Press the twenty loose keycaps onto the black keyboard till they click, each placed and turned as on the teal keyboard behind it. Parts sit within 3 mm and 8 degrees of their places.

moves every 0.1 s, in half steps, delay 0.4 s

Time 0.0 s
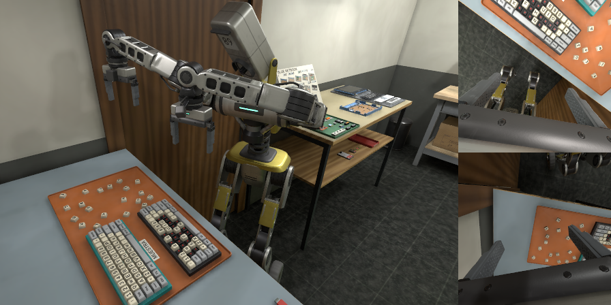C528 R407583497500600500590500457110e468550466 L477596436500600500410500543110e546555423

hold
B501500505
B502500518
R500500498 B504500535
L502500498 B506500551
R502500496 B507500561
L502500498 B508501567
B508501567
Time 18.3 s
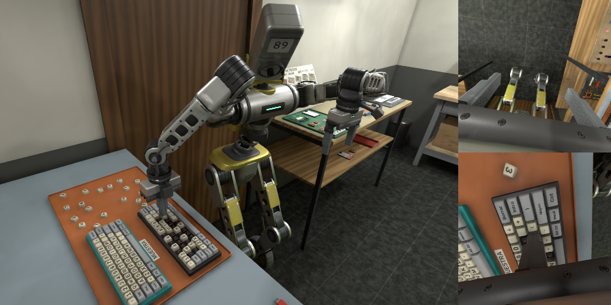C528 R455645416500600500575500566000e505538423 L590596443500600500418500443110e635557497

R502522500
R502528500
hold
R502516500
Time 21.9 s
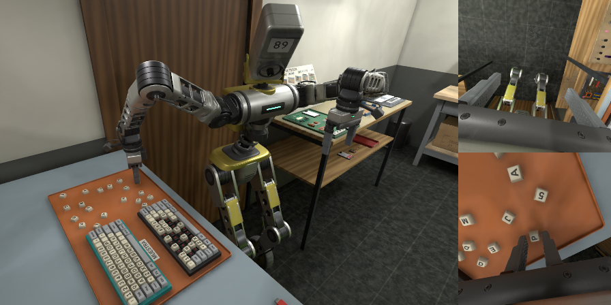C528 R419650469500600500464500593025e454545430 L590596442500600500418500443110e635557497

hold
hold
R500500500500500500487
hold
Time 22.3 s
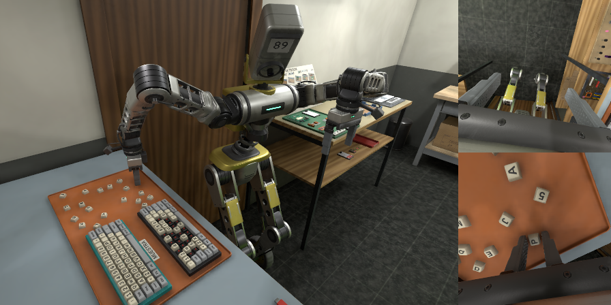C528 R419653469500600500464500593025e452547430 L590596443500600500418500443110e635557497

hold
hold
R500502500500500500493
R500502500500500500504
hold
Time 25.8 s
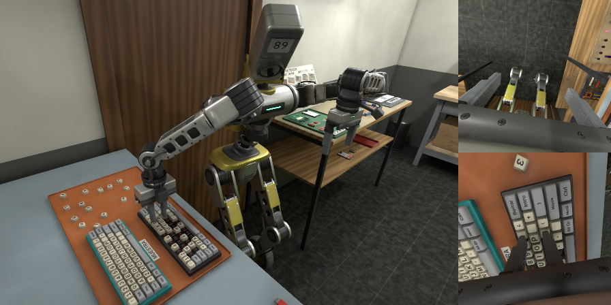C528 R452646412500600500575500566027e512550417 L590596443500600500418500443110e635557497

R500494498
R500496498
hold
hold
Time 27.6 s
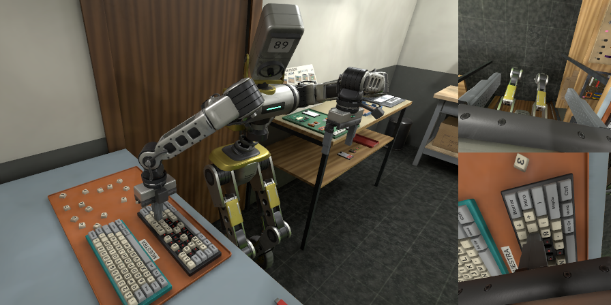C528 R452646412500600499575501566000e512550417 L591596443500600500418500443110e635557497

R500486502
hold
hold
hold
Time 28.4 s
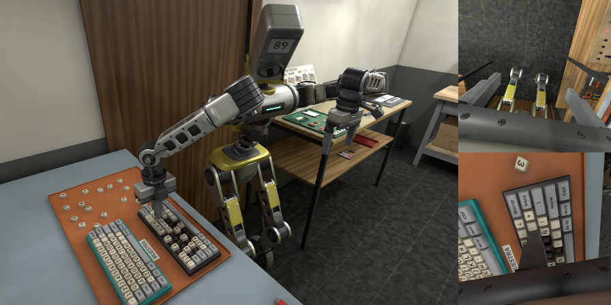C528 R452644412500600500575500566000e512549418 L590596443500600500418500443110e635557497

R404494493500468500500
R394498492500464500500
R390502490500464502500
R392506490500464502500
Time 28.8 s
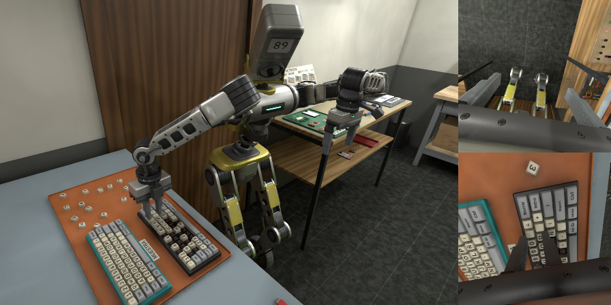C528 R447642412500600500570500571025e508548417 L590596443500600500418500443110e635557497

R400512491498466500500
R414518492498470500500
R440524495500480502500
R468526496500490502500
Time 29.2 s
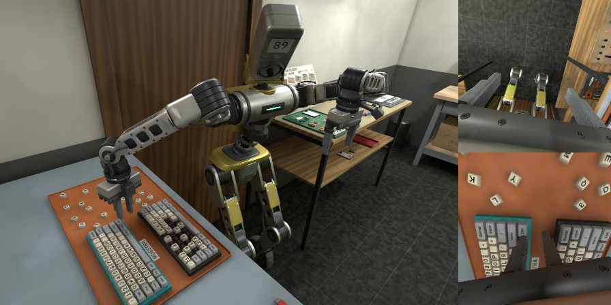C528 R426641410500600500551499586025e488551414 L590596443500600500418500443110e635557497

R488518497
R496506500
R500500500
hold
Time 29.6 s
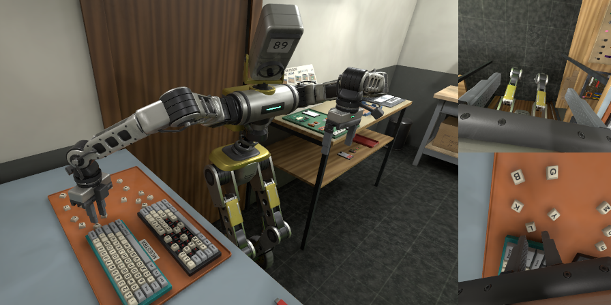C528 R408645409501600500531499595025e471557414 L590596443500600500418500443110e635557497

R500502498
R500516500
R500528500
R500526500
R502518498
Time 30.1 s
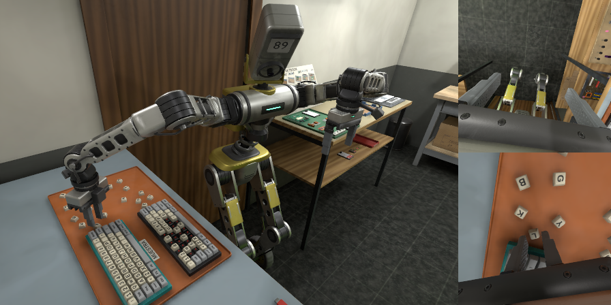C528 R406647408500600500530500595025e469558414 L590596443500600500418500443110e635557497

hold
hold
hold
R500500500500500500487
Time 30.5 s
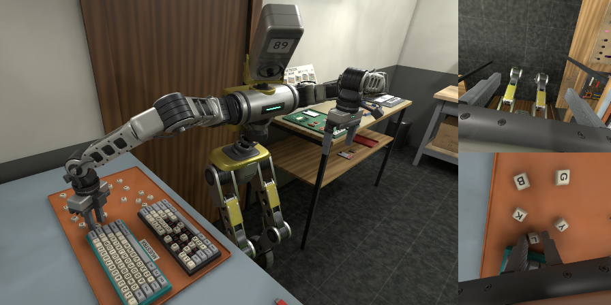C528 R406651408500600500530500595025e468560414 L590596443500600500418500443110e635557497

hold
hold
hold
hold
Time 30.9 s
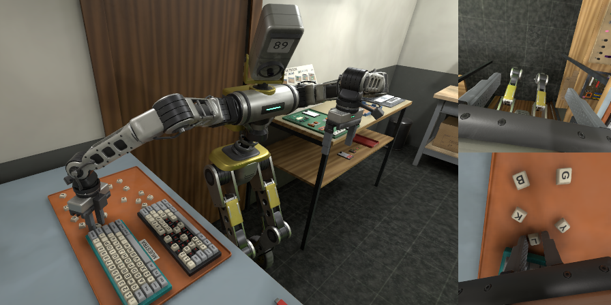C528 R406652408500600500530500595025e468561414 L590596443500600500418500443110e635557497

R500500500500500500493
R500500500500500500504
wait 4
R500466500
R500438500
R506448500500506500500
R514478503500516500500
R530496504500536500500e528488495
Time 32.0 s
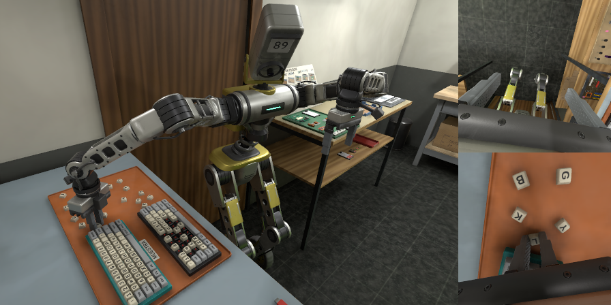C528 R406652408500600500530500595017e468561414 L590596443500600500418500443110e635557497

R548498504500556500500
R562500505500570500500
R568500506500578498500
R570500506500580498500
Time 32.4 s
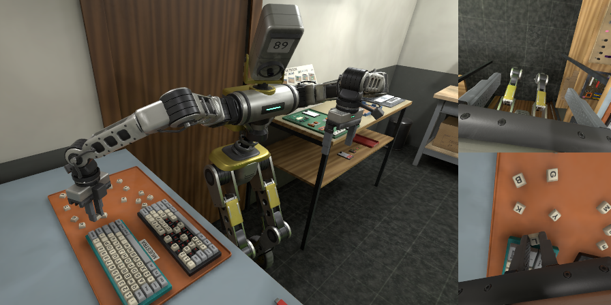C528 R408643408500600500538500593017e472557414 L590596443500600500418500443110e635557497

R570500506500580498500
R570500508502582498500
R570500508502582498500
R570500506500580500500
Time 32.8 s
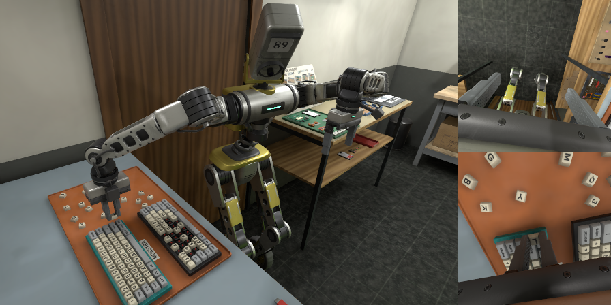C528 R421643409500600500579501561017e484555412 L590596443500600500418500443110e635557497

R570500506500580500500
R570500506500582498500e567500516
R570502508500582498500e565500519
R564504507500576498500e563504519
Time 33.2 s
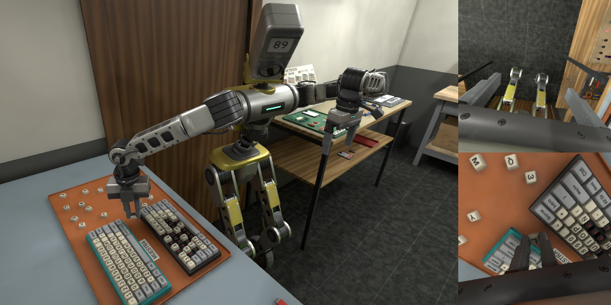C528 R436643411500600500600500506017e499556412 L590596443500600500418500443110e635557497

R556504505500566500500e555504521
R538506502500546500500e537506514
R522506501500526500500
R508508502
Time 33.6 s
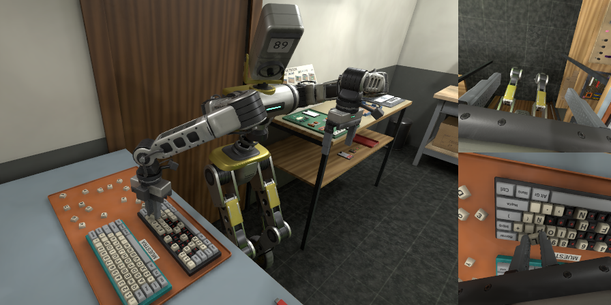C528 R451643412500600500586500449017e514557415 L590596443500600500418500443110e635557497

R502510500
hold
hold
hold
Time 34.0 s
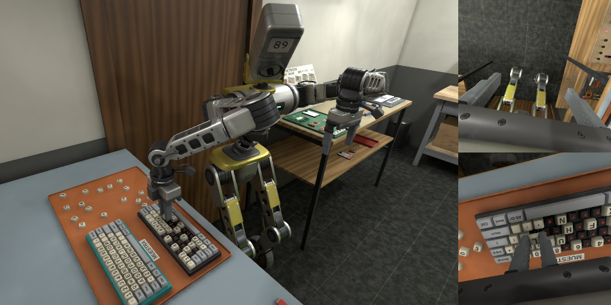C528 R458644413500600500567500426017e523558418 L590596443500600500418500443110e635557497

R500500500500500500510
R500502500500500500505
hold
hold
R500498500
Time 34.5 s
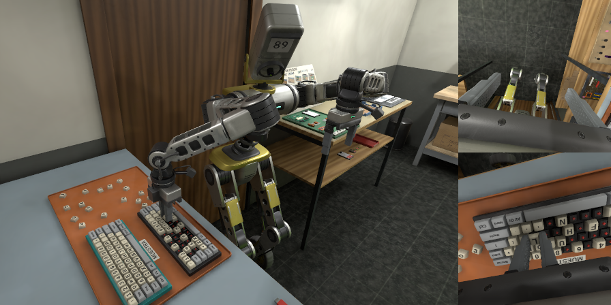C528 R458645413500600500567500426017e523559417 L590596443500600500418500443110e635557497

R500496500
R500492500
hold
hold
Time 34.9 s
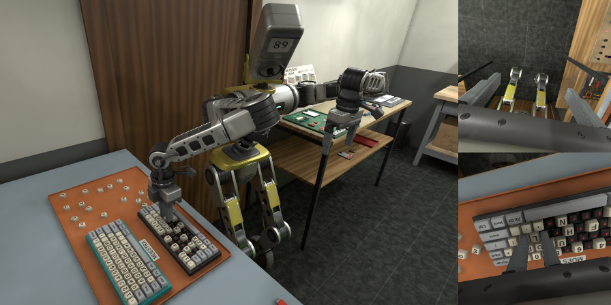C528 R458646413500600500567500426022e523559417 L590596443500600500418500443110e635557497

hold
R500500498500500500478
R500502498
R500502500
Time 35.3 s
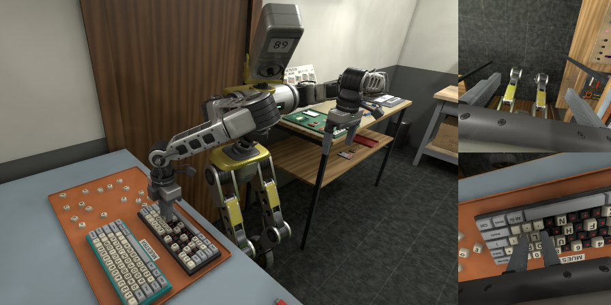C528 R458645413500600500567500426022e523558418 L590596443500600500418500443110e635557497

hold
R500502500
R500508500
R500516500
R500522500
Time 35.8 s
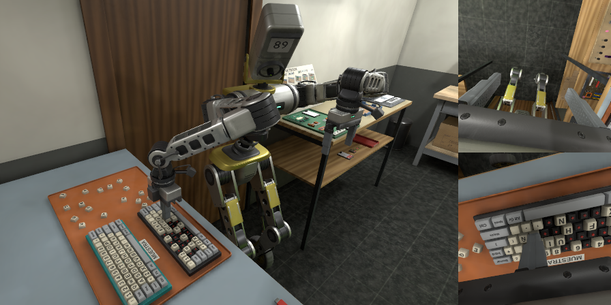C528 R458645412500600500567500426000e523558418 L590596443500600500418500443110e635557497

R500528500
R500528500502500498500
R500516500
R500496500
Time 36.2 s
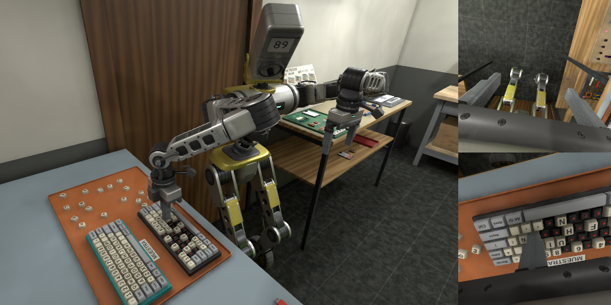C528 R458646412499600499567500426000e523559417 L591596443500600500418500443110e635557497

R500488500
R500486502
hold
hold
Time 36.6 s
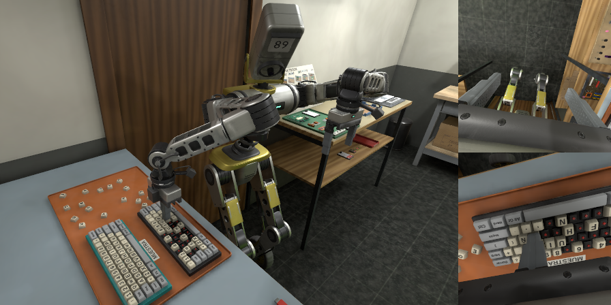C528 R458646412500600500567500426000e523559417 L591596443500600500418500443110e635557497

hold
R494494498500494500525
R486488497500484500500
R470486498500462500500
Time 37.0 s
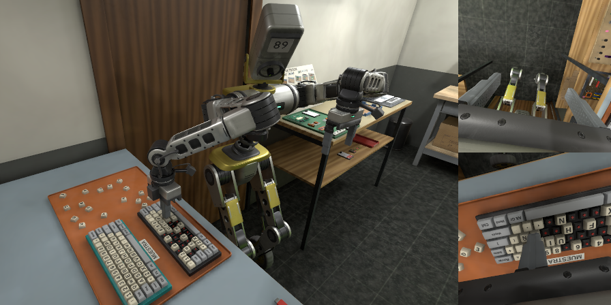C528 R458644413500600500567500426000e523558418 L590596443500600500418500443110e635557497

R454490498500440500500e453482488
R442496495500426500500
R436498495500418500500
R434500497500414500500
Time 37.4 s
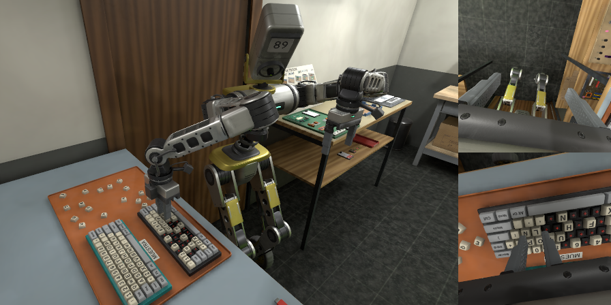C528 R456642412500600500573500432025e522558417 L590596443500600500418500443110e635557497

R432500496498414500500
R432500494498414502500
R434500495500414502500
R434500497500414502500
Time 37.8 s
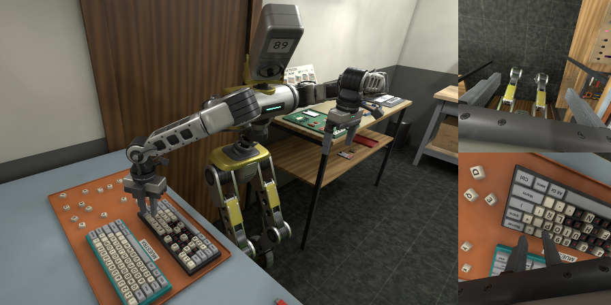C528 R444641412500600500598500481025e510555414 L590596443500600500418500443110e635557497

R434500497500414500500e430490504
R434500495500414500500e429490508
R434500495498414502500
R434500495498416502500
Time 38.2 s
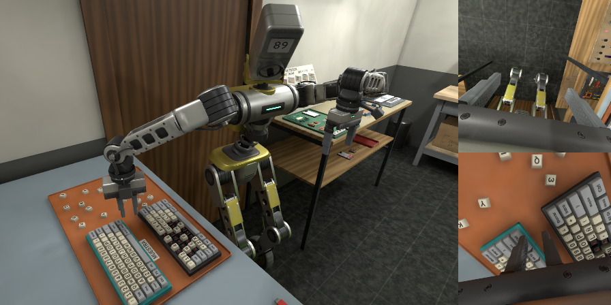C528 R430641411500600500590500543025e496554412 L590596443500600500418500443110e635557497

R434500495500416502500
R434504495500414500500
R434506497500414500500
R438512497500422502500
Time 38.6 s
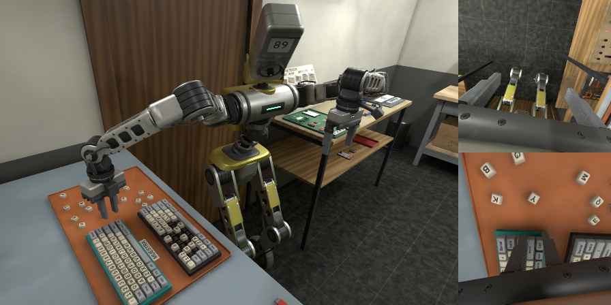C528 R415641410500600500547500588025e480552414 L590596443500600500418500443110e635557497

R448516495498432502500
R464524496498452500500
R480526499500474500500
R492518500500488502500
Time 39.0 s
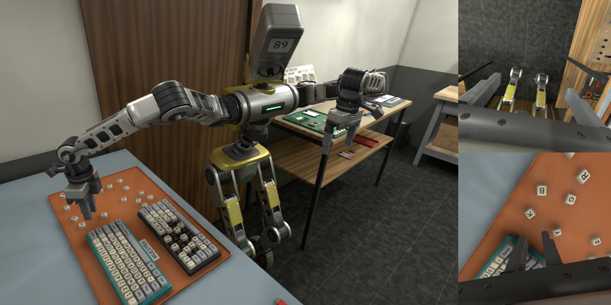C528 R401642409500600501487500599025e466554417 L590596443500600500418500443110e635557497

hold
hold
hold
R500514500
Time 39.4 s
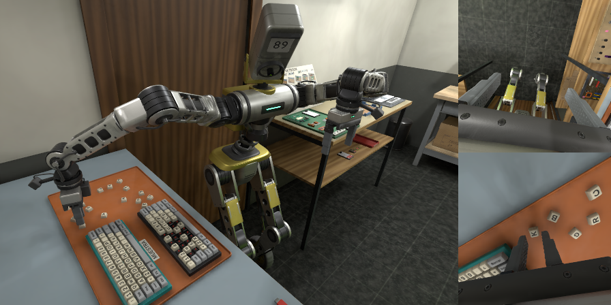C528 R395647409500600500458500591025e457558420 L590596443500600500418500443110e635557497

R500528498
R500528500
R500518500
R500508500
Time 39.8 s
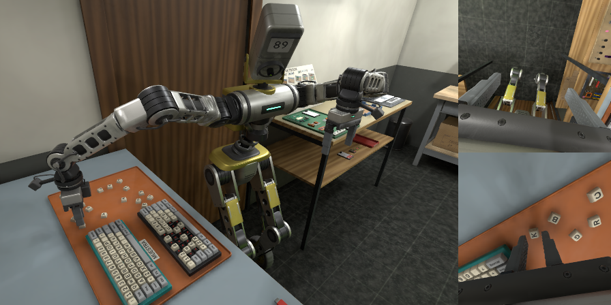C528 R394647408500600500457500590025e457558420 L590596443500600500418500443110e635557497

hold
hold
R500500500
R500500500500502500487
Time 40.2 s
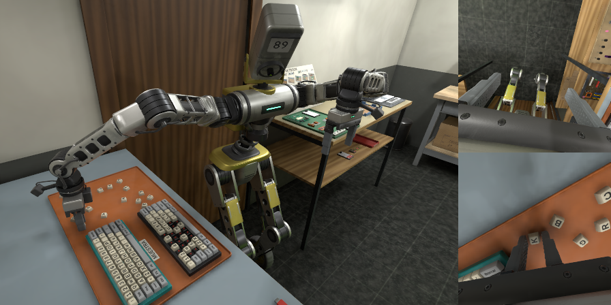C528 R395652408500600500457500590025e455560420 L590596443500600500418500443110e635557497

hold
hold
hold
hold
R500500500500498500493
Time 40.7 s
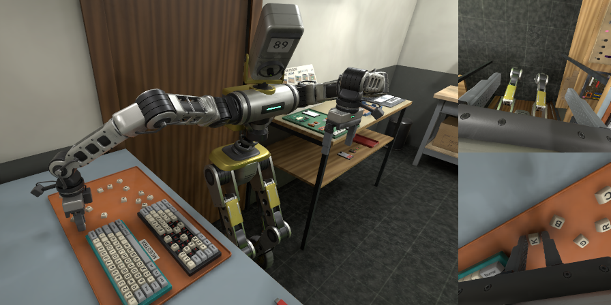C528 R394652408500600500458500591017e455560420 L590596443500600500418500443110e635557497

R500500500500498500504
hold
hold
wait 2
R500484500
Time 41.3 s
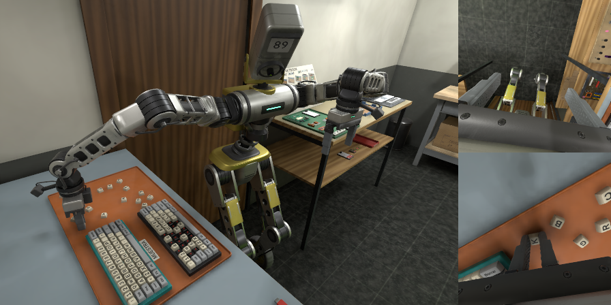C528 R394652408500600500457500590017e455560420 L590596443500600500418500443110e635557497

R502470500500502500500
R512468501500506500500
R526474499500514500500
R556476501500530498500
R586474500500548498500
R610482502502560500500
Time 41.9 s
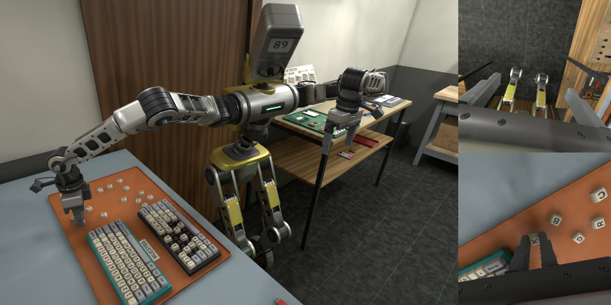C528 R394649408500600500458500591017e456559420 L590596443500600500418500443110e635557497

R622494502502566500500
R624500502500568498500
R626500503500570498500
R626500503500570498500e612488508
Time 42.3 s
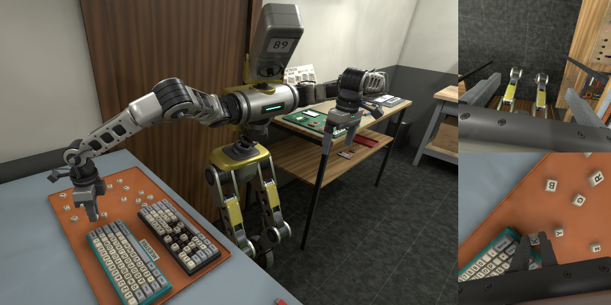C528 R406644408500600499478501598017e467552418 L590596443500600500418500443110e635557497

R624502500500568498500e611492518
R614504502500564498500e605498521
R600504503502556498500e593504525
R570506502502538498500
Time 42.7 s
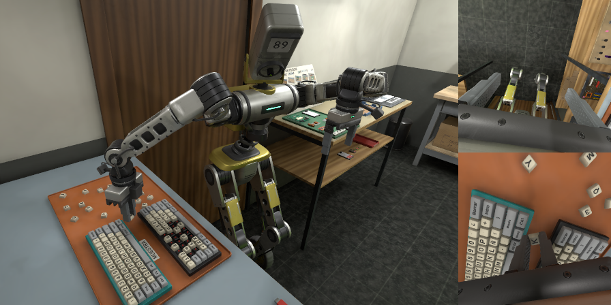C528 R432643409499600500528501596017e492547415 L590596443500600500418500443110e635557497

R540508500500522498500
R516508499
R504510500
R500506500500500500500
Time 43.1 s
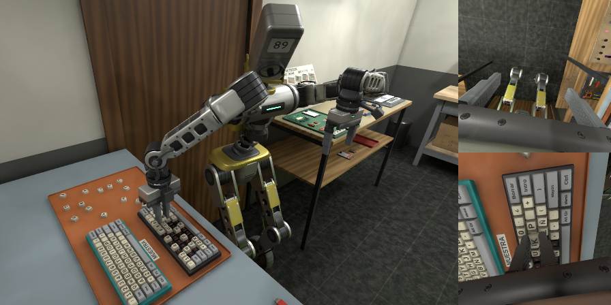C528 R456643409499600500568501573017e514547420 L590596443500600500418500443110e635557497

R498502498
hold
hold
R500500500500500500510
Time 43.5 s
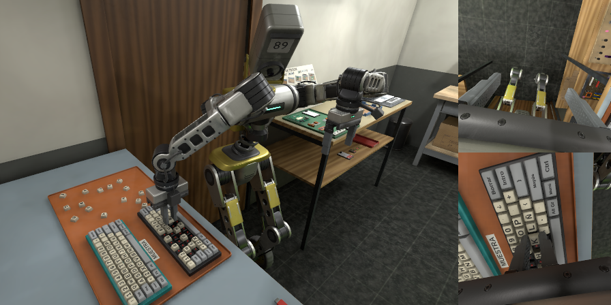C528 R462645409500600500575500566017e519548421 L590596443500600500418500443110e635557497

R500500500500500500505
hold
hold
hold
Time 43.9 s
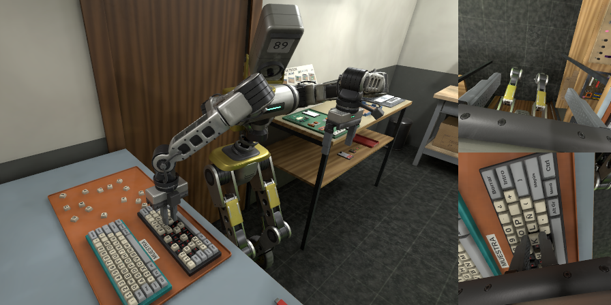C528 R461646409500600500575500566017e519548421 L590596443500600500418500443110e635557497

R500496500
R500494500
hold
R500498502
hold
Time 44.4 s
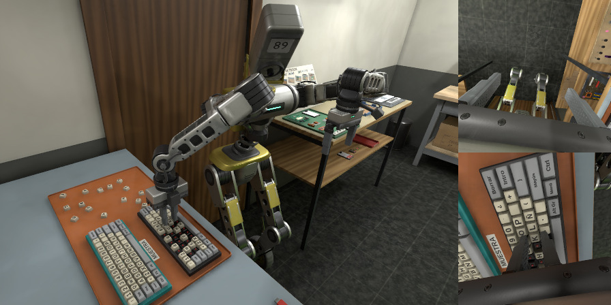C528 R461646409500600500575500566022e519548421 L590596443500600500418500443110e635557497

hold
R500500498500500500478
hold
R500502500
hold
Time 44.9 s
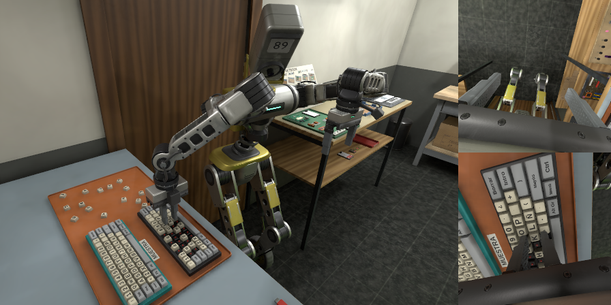C528 R461645409500600500575500566022e519547421 L590596443500600500418500443110e635557497

hold
R500506500
R500512500
R500520500
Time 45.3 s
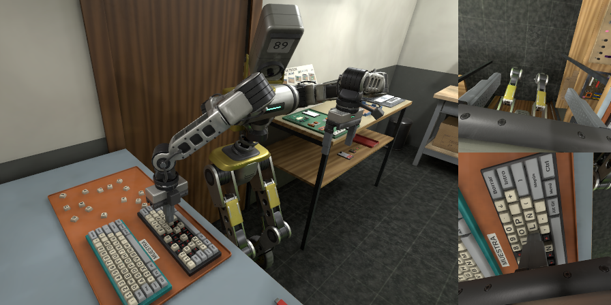C528 R462645409500600500575500566000e519547421 L590596443500600500418500443110e635557497

R500528500
R500530500
R500524500
R500508500
